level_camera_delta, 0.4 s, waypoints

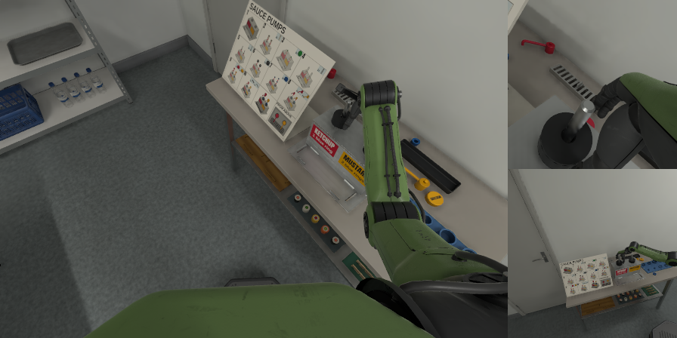R 314 586 529, -10 99 10, 62 -1 78, 74, tips 15 2 125, 24 91 126, 6 91 125, -10 40 66. Base. Camera 757, 0 87 50, 100 0 0

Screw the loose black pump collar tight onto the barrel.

R468502525501499507501t500499500i500501500m500500500r500500500 B500500500
